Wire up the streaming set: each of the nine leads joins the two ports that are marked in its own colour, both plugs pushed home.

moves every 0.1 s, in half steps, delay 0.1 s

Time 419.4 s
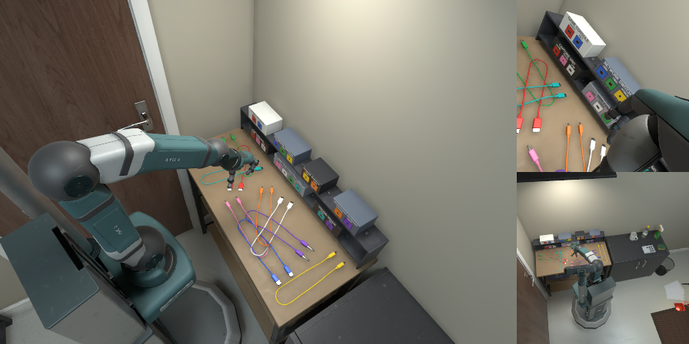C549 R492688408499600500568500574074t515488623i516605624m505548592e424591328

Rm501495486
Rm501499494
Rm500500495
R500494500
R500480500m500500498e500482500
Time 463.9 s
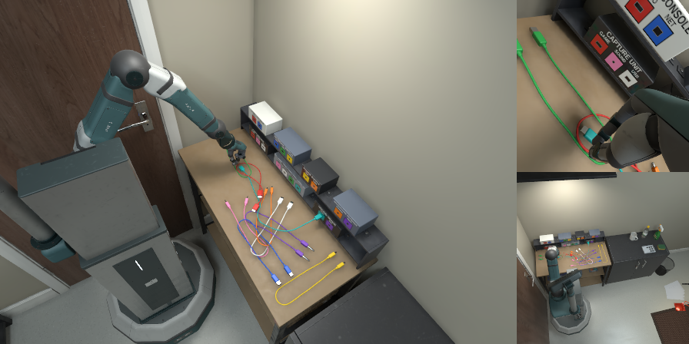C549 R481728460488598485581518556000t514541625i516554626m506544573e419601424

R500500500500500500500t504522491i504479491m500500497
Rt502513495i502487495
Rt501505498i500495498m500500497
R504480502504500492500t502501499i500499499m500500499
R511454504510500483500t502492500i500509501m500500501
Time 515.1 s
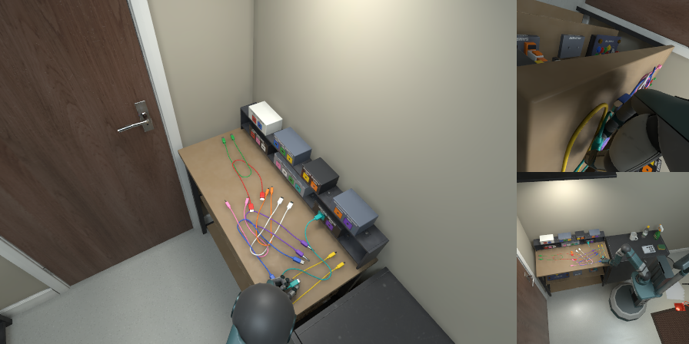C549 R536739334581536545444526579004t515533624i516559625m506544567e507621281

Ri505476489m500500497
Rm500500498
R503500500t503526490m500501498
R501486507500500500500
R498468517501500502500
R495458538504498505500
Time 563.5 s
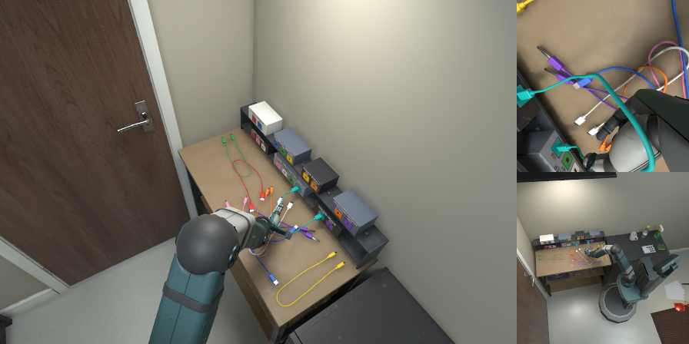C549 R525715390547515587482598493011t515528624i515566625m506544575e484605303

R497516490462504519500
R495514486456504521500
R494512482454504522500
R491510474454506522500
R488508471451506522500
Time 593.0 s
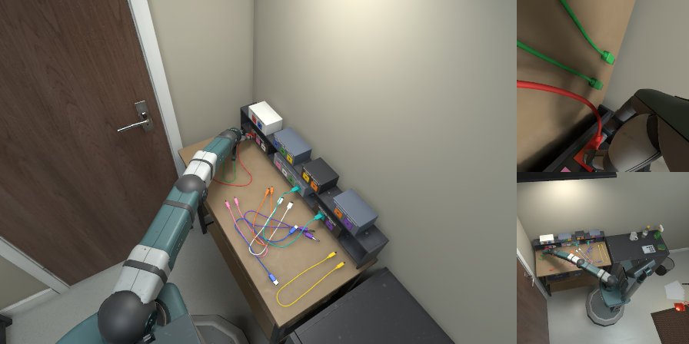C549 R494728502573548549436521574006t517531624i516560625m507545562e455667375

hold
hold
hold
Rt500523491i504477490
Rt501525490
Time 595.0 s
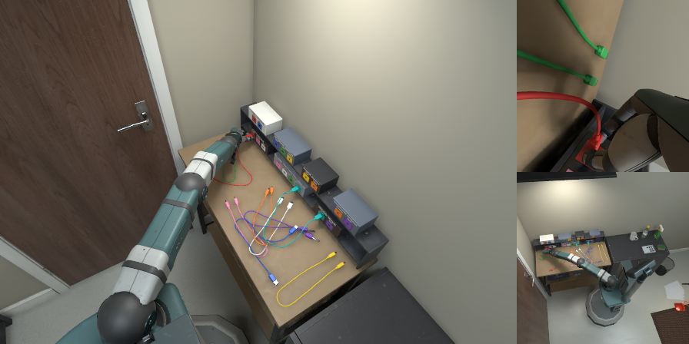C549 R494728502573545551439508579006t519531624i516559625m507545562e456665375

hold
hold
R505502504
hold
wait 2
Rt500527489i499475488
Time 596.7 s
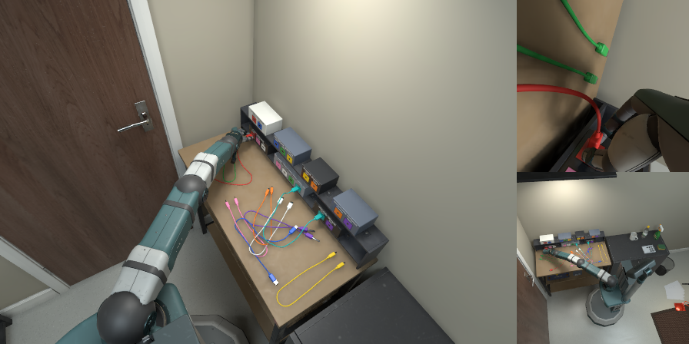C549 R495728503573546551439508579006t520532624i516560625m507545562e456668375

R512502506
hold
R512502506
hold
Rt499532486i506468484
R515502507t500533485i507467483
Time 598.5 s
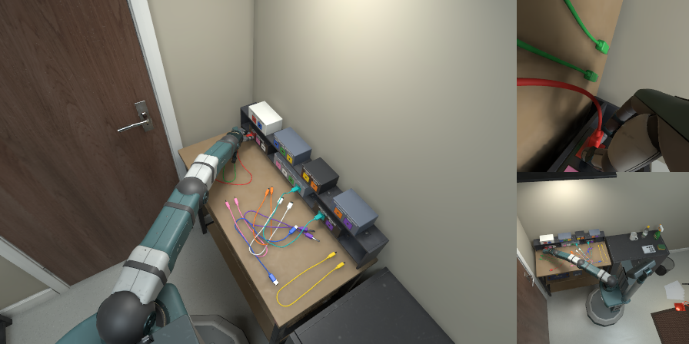C549 R496728504573546551440509579005t521532623i516559625m507545562e457670374

hold
R520502507i508461476
hold
R504504502500500500500i508461476
hold
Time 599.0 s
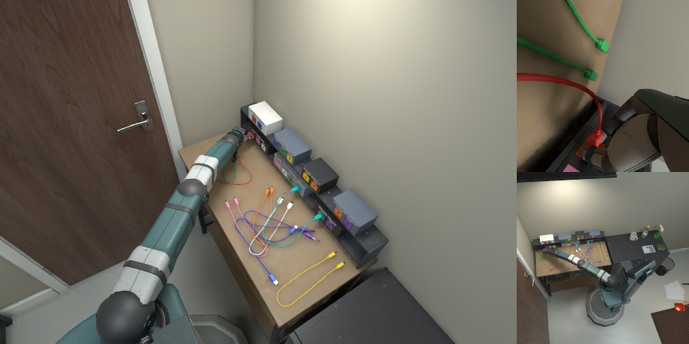C549 R496727504573546550440509579005t522533623i516560625m507545562e457670374

hold
hold
R507502502
R505502504
Rt500538481i508462478
R503502500503500500500t498532486i506468484
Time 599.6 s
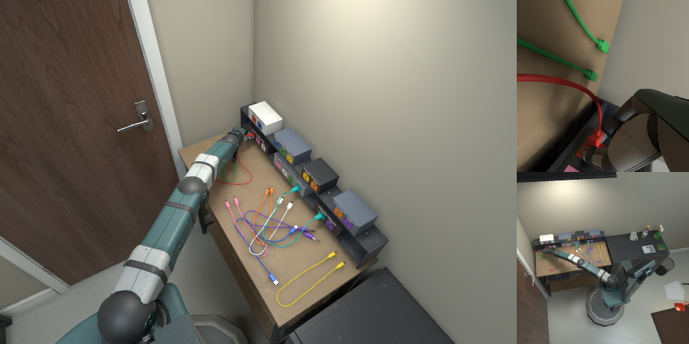C549 R496728504573546550440509579005t521532623i516559625m507545562e457670374

R502502499t498523491i504477490
R502502499t499509498i501490497
Rt501499500i499500500
R500502500t501497500i499502500
R500502500t501496499i500504499
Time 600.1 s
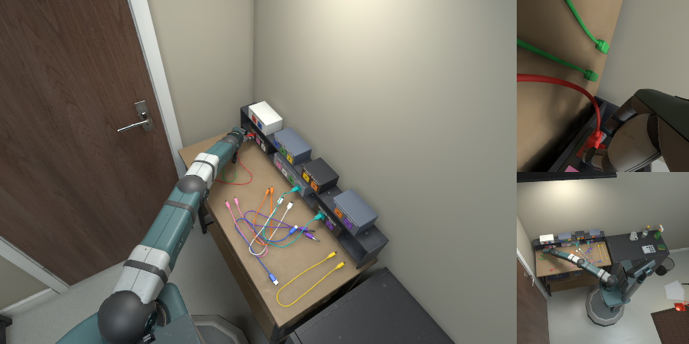C549 R496728503573546551440508579008t521530624i516561625m507545562e456668374

R495502496t498495500i500506499m500500502
R490502493t495496501i499506500m500498507
R487502490500498500500t495498501i499504501m500499508
R487502490m499498508
R487502489t498501500m499500503
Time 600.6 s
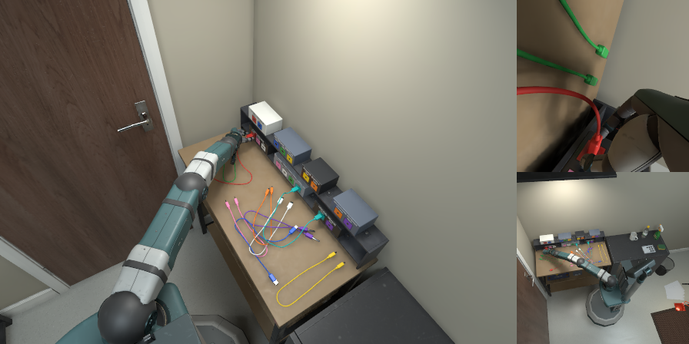C549 R493728502572546552439508579016t517525624i515569626m507543570e456663375

R486500491i500499500m500500502
R484500489500498500500m500500502
R486502491m500500502
R491502494m500500502
Rm500501502
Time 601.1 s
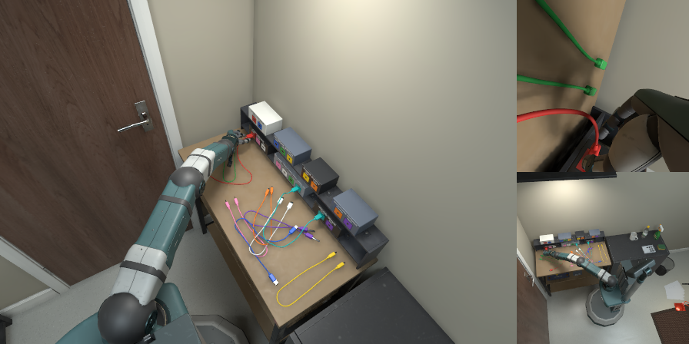C549 R490729499572546553438508578015t515526624i515568626m506543573e454658374

Rm500501501
Rt500504500i500494500
Rt500505500
Ri500494500
Rt500504500i501494500
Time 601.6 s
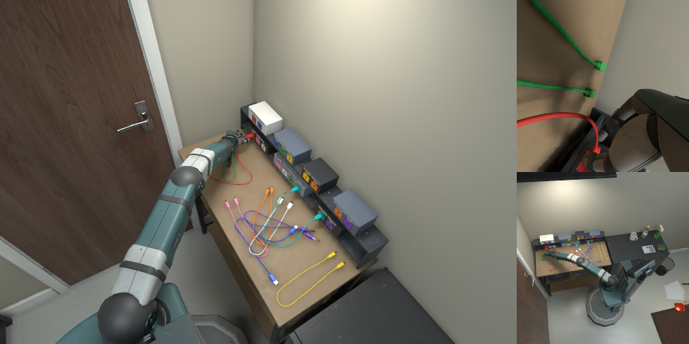C549 R490729499572546553438508578008t516530624i515563626m506544574e454658374

Rt500504500i501494500
Rt500504500i501494500
Rt499504500i500494500
Rt499504500i500494500
Rt499505500i500497500
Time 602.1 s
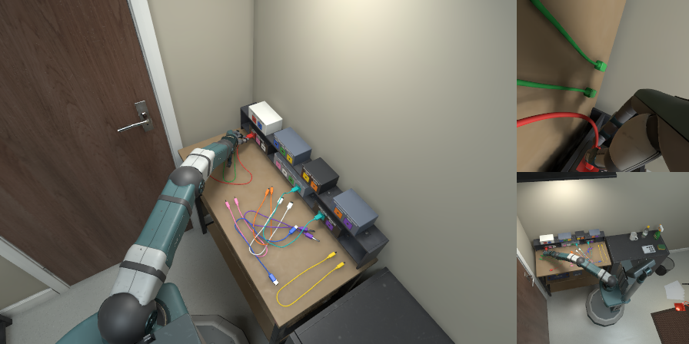C549 R490729499572546553438508578000t515535625i516555626m506544574e454658374

Rt500505500i500499499
Rt500503499i501494498
Rt500509497i502487496m500500498
Rt501515495i503482494m500500497
Rt501517494i503481493m500500497
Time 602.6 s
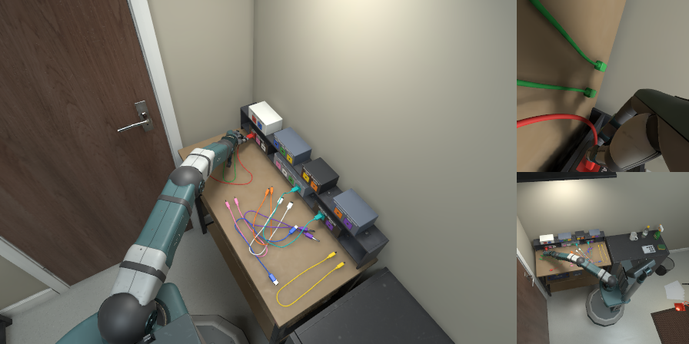C549 R490729499572546553438508578000t516536625i516552626m506544572e454658374

Ri503482493m500500497
R500500500t501519493i503482492m500500497
Rt500517494i500484493m500500497
Rm500500497
Rt502518494i504482493m500500497
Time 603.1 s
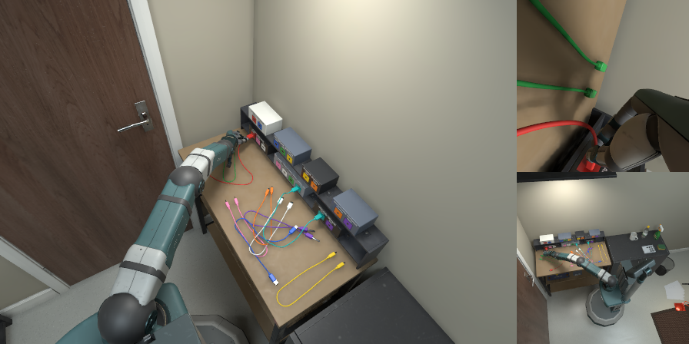C549 R490729499572546553438508578000t515536625i516551626m506544568e454657374

Rt502521492i504480491m500500497
Rt503523491i505477489m500500497
R502498503t503524491
R504498505m500501498
hold
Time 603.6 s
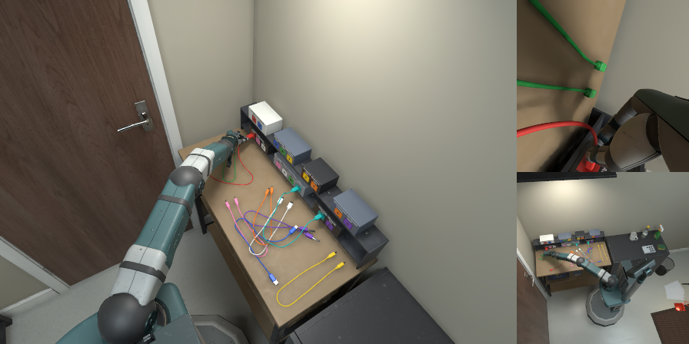C549 R490729499572546553438508578000t515536625i517551625m506544564e454658374

R505500506
R506500508
hold
R506500508
R508498507
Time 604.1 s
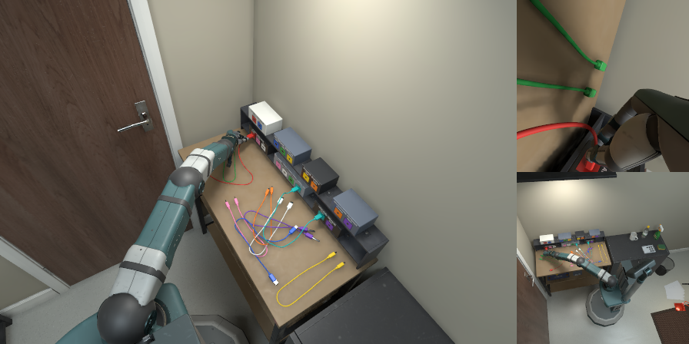C549 R490729499572546552438508578000t515536625i517551625m506545563e455659374

R509498508
R510498510500500500500
hold
R512498509
hold
R513498511
R514498512
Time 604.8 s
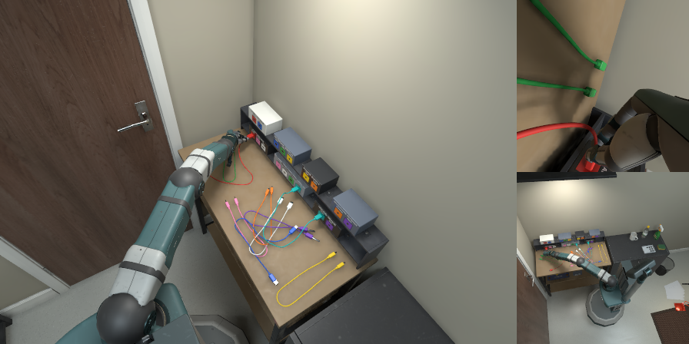C549 R490729500572546552438508578000t516536625i517551625m506545563e455659374

R515498511
R517498513
R519498513502502499500
R521498512
R504504502500500500500 B500500500
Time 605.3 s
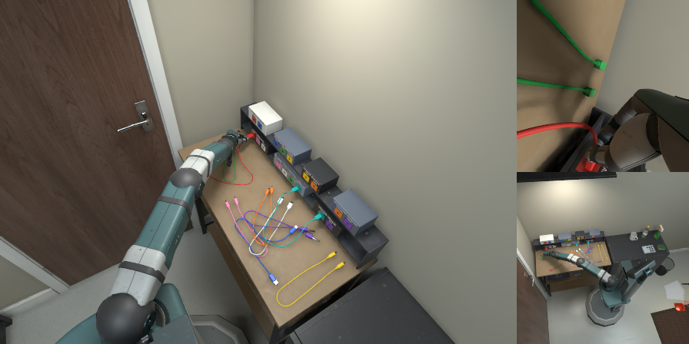C549 R490729500572546552438508578000t516536625i517551625m506545563e455660374

hold
hold
hold
hold
R504502505
hold
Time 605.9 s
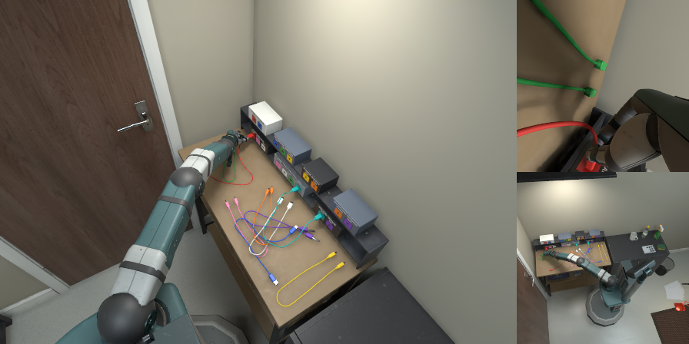C549 R490729499572546552438508578000t515537625i517551626m506545563e455659374

R500502503
R497502500500500500500t502523491i504477490
Rt501514495i502488495m500499503
Rt500498498i499506499m500500506
R496500501t500488499i498518500m500498508
R494498499t500486500i498519500m500499508
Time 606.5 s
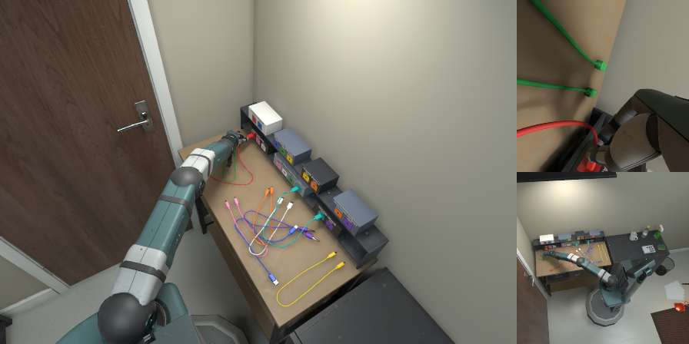C549 R490729499572547552438508578000t515536624i516554625m506544567e454658374

R491492494i499515500m500499504
R484486489500498500500t500495500i500505500m500500502
R477476482t500499500m500501501
R468466474500498503500t500504500i500499500
R463460460499500508500t501509499i501495499
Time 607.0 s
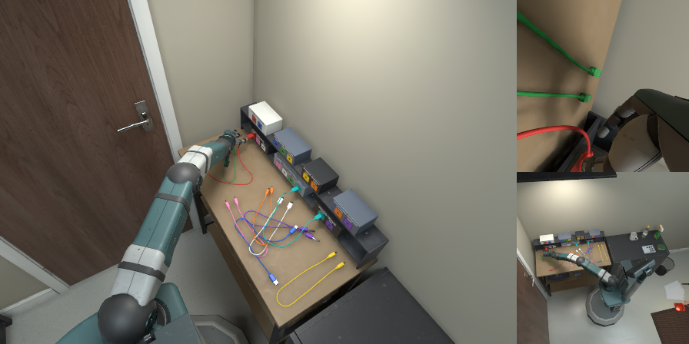C549 R485725496571547553437508577019t515523624i515571625m506543573e452648373

R464460447500506517500t500501500i500498500
R469462431504514532500t501507498i501492498m500500499
R478468417505522544500t500498500i500501500m500500501
R488472409505528551500t500506499i500494499m500500499
R497476411504532556500t501512497i501489497m500500497
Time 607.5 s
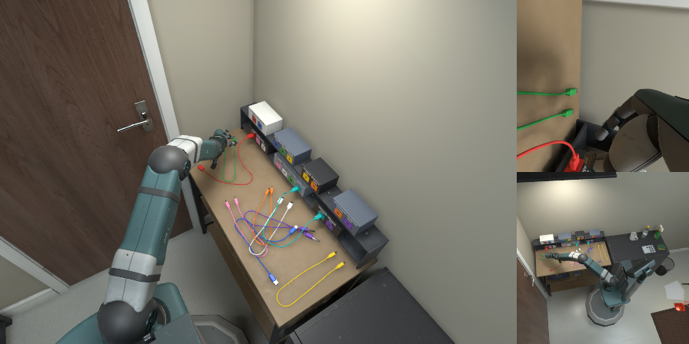C549 R476715476560566546449486585010t516530623i516566625m507544574e450623363

R500482413504534556500t501518495i502483495
R503486413506534555500t499493502i499505502m500500502
R507490415507536554500m500500502
R510492418507538554500i498512503m500500502
R511494420506538552500m500500501
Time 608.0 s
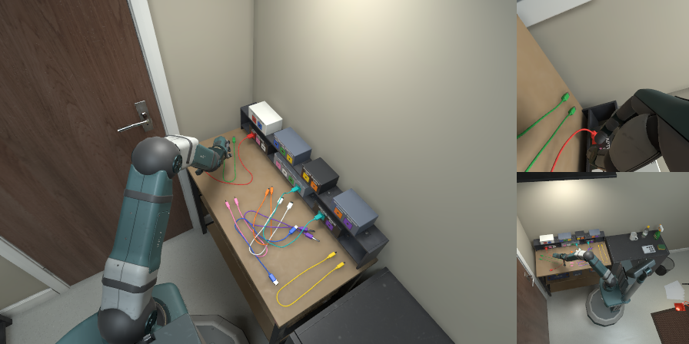C549 R476712454536586536487466593009t515530624i515564625m507544573e451608351

R512498419508538551500
R511500420508538551500
R512502422509540550500
R513504423510540547500
R515506422510540547500
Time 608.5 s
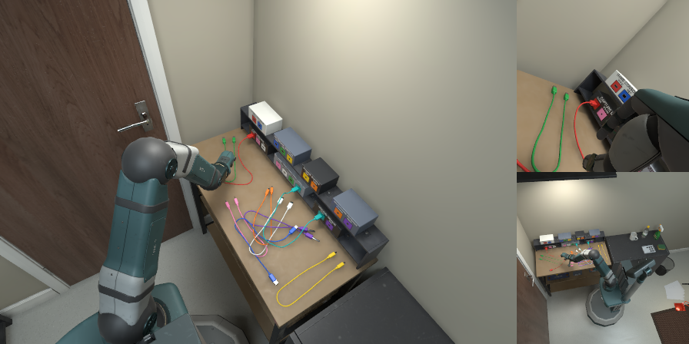C549 R477712433505593537538464585014t515527625i515567625m507544574e452600340

R513510423510540547500
R513514426512540546500
R512516432512538543500
R511518437511536539500
R510520446510532535500
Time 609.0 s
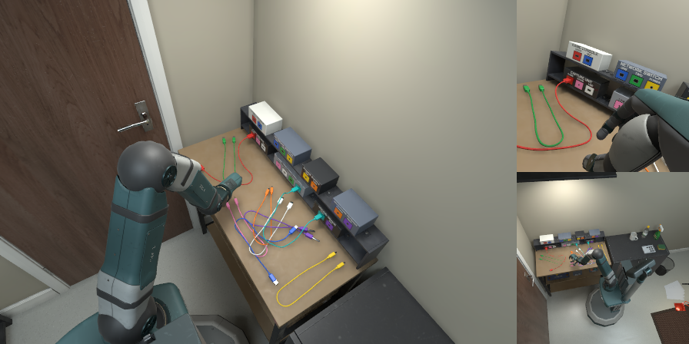C549 R479715414482585550578481560014t515527625i515567625m507544574e455597335

R507524452509528528500
R506528461508524524500
R505530469507520520500
R503532480505514514500
R501530492502508509500
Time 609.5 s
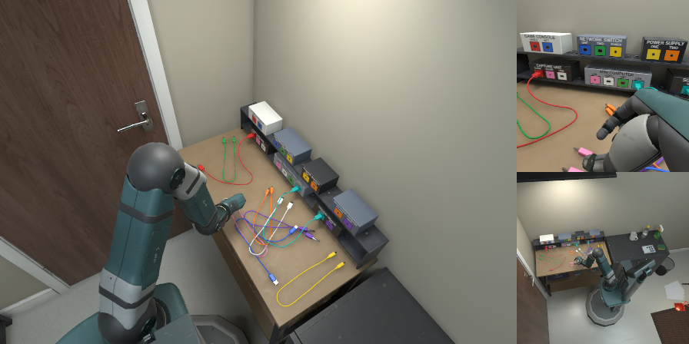C549 R480722403475575561592498540014t515527625i515567625m507544574e459600338

R500518497501504504500
hold
hold
hold
R495518516500496500500
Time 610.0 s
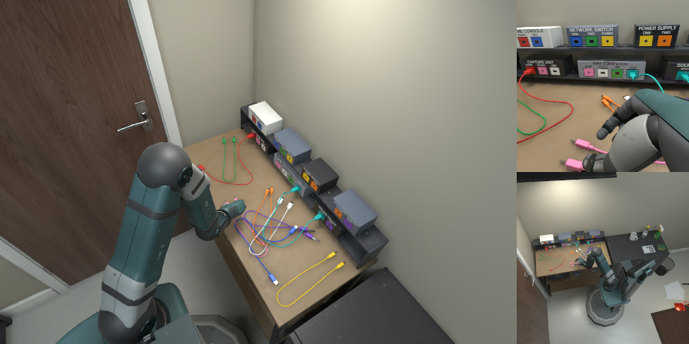C549 R480725403475574562593501537014t515527625i515567625m507544574e460602340

R486538532502494499500
R486546538502494499500
R488546531500494500500
R491540519
R494534512
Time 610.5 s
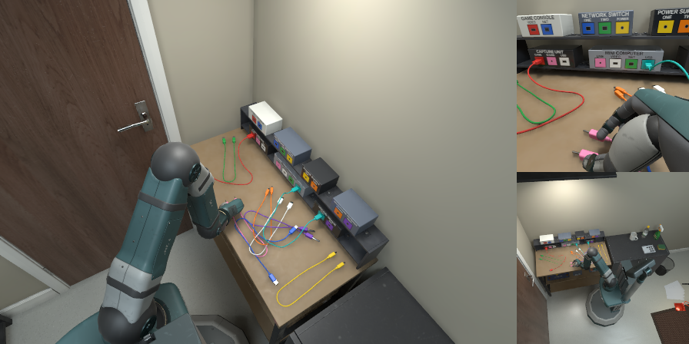C549 R477736410472574561591500542014t515527625i515567625m507544574e462613351

R498526504503500500500
R500516500
R500508500500500500500
hold
hold
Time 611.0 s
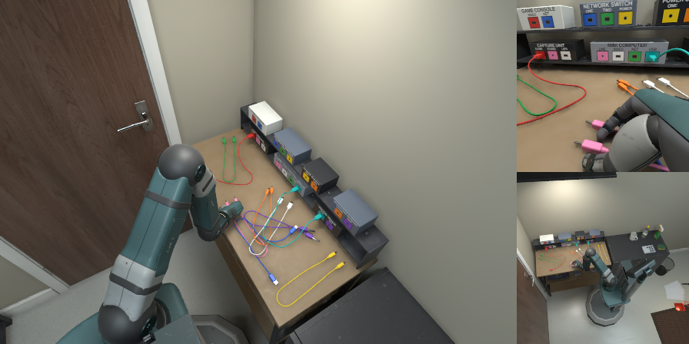C549 R477740411471573562591500542013t516527625i515567625m507544574e462616354

Rt499506500i500496500
hold
Ri500495500
Rt499506499i501495500
Rt499506500i501495500
Ri501495500
